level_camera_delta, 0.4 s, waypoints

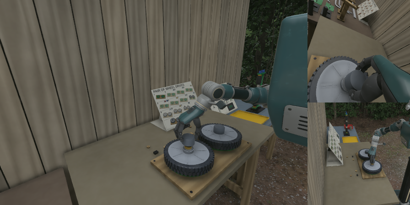R 132 351 571, 0 100 0, -99 0 -13, 49, tips 15 15 124, 24 79 126, 6 80 125, -10 42 56, -22 42 51. Base. Camera 501, -2 31 95, 100 5 0

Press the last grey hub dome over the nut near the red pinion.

R502516498500500500484t503542486i498478495m499479494r500500500l500500500 B500500501
